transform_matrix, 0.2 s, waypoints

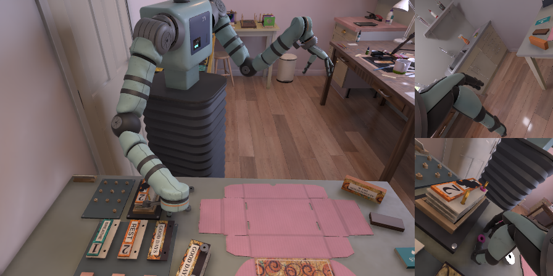R 159 -491 820, -19 -7 -98, -34 94 0, 15, tips 14 20 91, 14 58 92, 5 37 62. L 525 183 1116, 0 0 -100, -100 0 0, 81, tips 13 10 103, 18 -89 104, 3 -90 105. Base. Camera 527 -976 1519, -34 75 -57, 92 40 -3
right matrix: -0.921 -0.339 -0.194 0.159 -0.332 0.941 -0.069 -0.491 0.206 0.001 -0.979 0.820; gripper: 0.015; thumb: 0.014 0.020 0.091; index: 0.014 0.058 0.092; middle: 0.005 0.037 0.062
left matrix: 0.000 -1.000 -0.002 0.525 -1.000 0.000 0.002 0.183 -0.002 0.002 -1.000 1.116; gripper: 0.081; thumb: 0.013 0.010 0.103; index: 0.018 -0.089 0.104; middle: 0.003 -0.090 0.105
base: 0.000 0.000 0.000

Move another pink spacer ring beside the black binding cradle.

right matrix: -0.918 -0.347 -0.195 0.159 -0.340 0.938 -0.069 -0.490 0.207 0.003 -0.978 0.838; thumb: 0.015 0.020 0.091
left matrix: 0.000 -1.000 -0.001 0.525 -1.000 0.000 0.001 0.183 -0.001 0.001 -1.000 1.116
